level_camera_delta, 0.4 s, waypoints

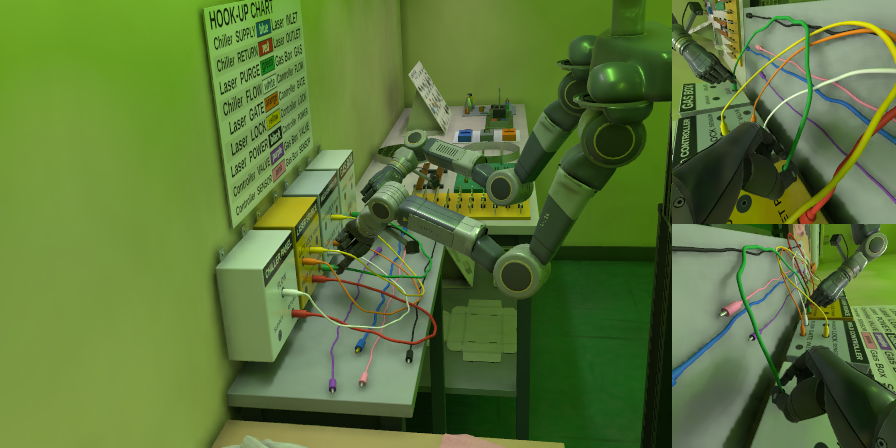R 33 644 1848, -69 71 15, -21 0 -98, 0, tips 24 42 120, 15 63 125, 7 45 63, -10 43 56, -22 42 51. L -44 648 1500, -73 68 -2, -21 -25 -95, 2, tips 24 -39 121, 15 -68 126, 7 -44 65, -10 -41 58, -22 -41 53. Base. Camera 730, -3 34 94, 100 8 0

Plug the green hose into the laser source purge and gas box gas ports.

R500500500500500500501t500505497i500500500m500500500r499500500l500500500 L501499500500500500507t492509504i500503499m499500508r500501508l501501505 B500500500
